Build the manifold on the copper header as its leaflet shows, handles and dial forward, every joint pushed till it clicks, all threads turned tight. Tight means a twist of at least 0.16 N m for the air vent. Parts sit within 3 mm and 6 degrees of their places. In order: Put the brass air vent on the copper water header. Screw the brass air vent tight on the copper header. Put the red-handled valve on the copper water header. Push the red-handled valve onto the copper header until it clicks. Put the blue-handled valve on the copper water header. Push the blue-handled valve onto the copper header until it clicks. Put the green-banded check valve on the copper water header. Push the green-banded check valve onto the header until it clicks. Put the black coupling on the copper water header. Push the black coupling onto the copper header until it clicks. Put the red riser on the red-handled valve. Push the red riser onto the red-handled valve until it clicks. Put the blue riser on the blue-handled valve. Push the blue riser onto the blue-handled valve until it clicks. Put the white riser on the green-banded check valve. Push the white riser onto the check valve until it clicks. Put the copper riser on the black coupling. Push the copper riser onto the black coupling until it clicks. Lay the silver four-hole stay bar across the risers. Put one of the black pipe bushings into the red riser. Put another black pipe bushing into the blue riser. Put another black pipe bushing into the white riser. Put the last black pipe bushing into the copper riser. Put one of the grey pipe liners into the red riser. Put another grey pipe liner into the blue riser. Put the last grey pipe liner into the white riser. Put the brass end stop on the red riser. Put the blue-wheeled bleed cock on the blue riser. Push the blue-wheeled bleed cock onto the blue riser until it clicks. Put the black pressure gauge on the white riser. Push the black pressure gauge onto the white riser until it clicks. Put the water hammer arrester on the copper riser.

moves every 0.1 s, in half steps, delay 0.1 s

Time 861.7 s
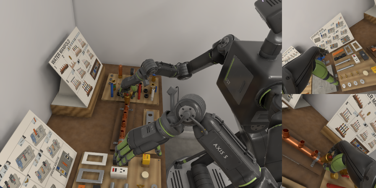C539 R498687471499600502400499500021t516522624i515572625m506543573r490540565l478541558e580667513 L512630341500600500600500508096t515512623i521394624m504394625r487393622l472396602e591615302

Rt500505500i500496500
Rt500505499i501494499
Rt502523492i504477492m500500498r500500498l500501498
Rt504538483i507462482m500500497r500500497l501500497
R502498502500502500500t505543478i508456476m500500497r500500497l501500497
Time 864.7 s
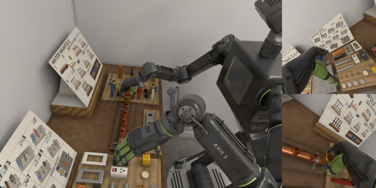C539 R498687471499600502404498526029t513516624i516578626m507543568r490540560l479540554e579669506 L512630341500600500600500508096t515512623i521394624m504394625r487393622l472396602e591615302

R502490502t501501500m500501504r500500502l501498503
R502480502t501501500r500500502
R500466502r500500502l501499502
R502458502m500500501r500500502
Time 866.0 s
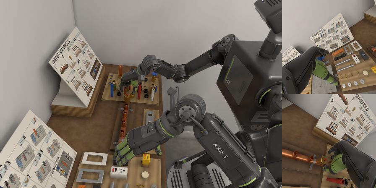C539 R498677471499600501404498526028t515517624i515576626m507544574r490540566l479539560e575666505 L512630341500600500600500508096t515512623i521394624m504394625r487393622l472396602e591615302

Rt500479500i505521500m498522540
Rt501476498i506520498m499547544
Rt501482498i506516498m500549528
Rm502537508
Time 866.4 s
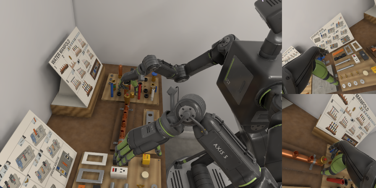C539 R498677471499600501404498526069t515497625i520597626m504566617r490540566l479539560e575666505 L512630341500600500600500508096t515512623i521394624m504394625r487393622l472396602e591615302

Rm502521500
hold
R502496502
R502486502500498500500m500501500
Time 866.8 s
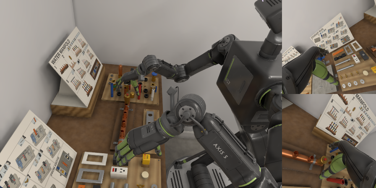C539 R498677471499600501404498526096t515488623i523606624m506606625r490540566l479539560e575666505 L512630341500600500600500508096t515512623i521394624m504394625r487393622l472396602e591615302

R501472504500496500500t500504501i500494501m500495500
R501468516500490500500t500511501i500484501m500488500
R500470529500480500500t500514501i500485501m500488500
R500484541500470500500t500513500i500487500m500488500
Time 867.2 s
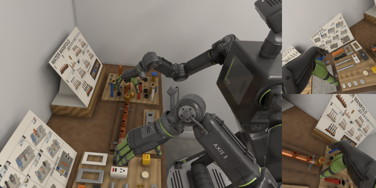C539 R498673472499600502403499524096t515491624i523601625m506603625r490540566l479539560e574665507 L512630341500600500600500508096t515512623i521394624m504394625r487393622l472396602e591615302

R500498549500464500500t499512500i500487500m500488500
R498506551500462500500t499513500i500488500m500488500
R498506549498462500500t500513500i500490500m500488500
R500506549498462500500t500510500i500495500m500489500
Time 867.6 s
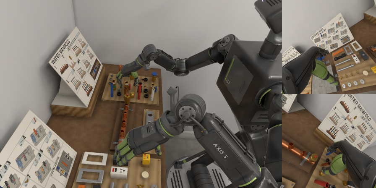C539 R497671481499600502400499501061t515508624i523581625m506586625r490540566l479539560e577662517 L512630341500600500600500508096t515512623i521394624m504394625r487393622l472396602e591615302

R500504549500464500500t500502500i500497500m500495500
R498504549500464500500t500502500m500497500
R498506549500462500500t501507499i500495499m500496499r500500499l500500499
R500506549500462500500t500502500i501500500m500499500r499500500l501500500
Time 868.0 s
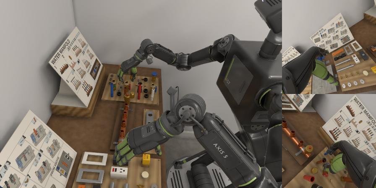C539 R496672491498600501404499473042t515518625i523574625m506575625r490540566l479539560e582658526 L512630341500600500600500508096t515512623i521394624m504394625r487393622l472396602e591615302

R499506547500462500500i500501500l501500500
R497504547500464500500r500500501l500500501
R497506547500464500500
R500516543500468502500
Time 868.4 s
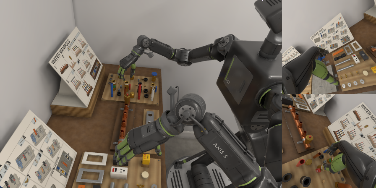C539 R495674502499600500415499447038t515521624i524573625m506574625r490540566l479539559e583653532 L512630341500600500600500508096t515512623i521394624m504394625r487393622l472396602e591615302

R501528535500472502500
R500532520500482500500
R502530508
R502518502
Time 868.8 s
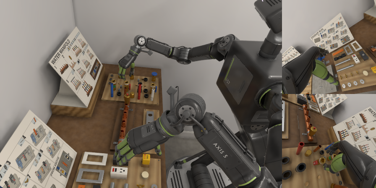C539 R495680511498600500430499429039t515520625i523574625m506574625r490540566l479539560e582652533 L512630341500600500600500508096t515512623i521394624m504394625r487393622l472396602e591615302

R502506500
hold
hold
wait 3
R504498497
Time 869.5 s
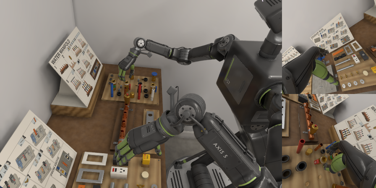C539 R495683511498600500430499429039t515520625i523574625m506574625r490540566l479539560e583653533 L512630341500600500600500508096t515512623i521394624m504394625r487393622l472396602e591615302

hold
hold
hold
R502508500502498500500
R502520498
